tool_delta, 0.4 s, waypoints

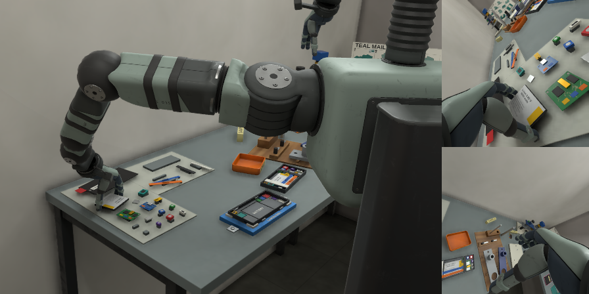R 252 215 1248, 0 100 0, -9 0 100, 81, tips 13 -10 103, 18 89 104, 3 90 105, -11 90 102. L -262 599 1054, 0 100 0, -38 0 -92, 74, tips 13 4 104, 20 -82 105, 5 -83 105, -8 -34 56. Base. Camera 618, 2 38 92, 100 -5 0

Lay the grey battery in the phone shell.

R500500500 L500500500500500500478t500495500i500505500m500507500r500500500 B500500500
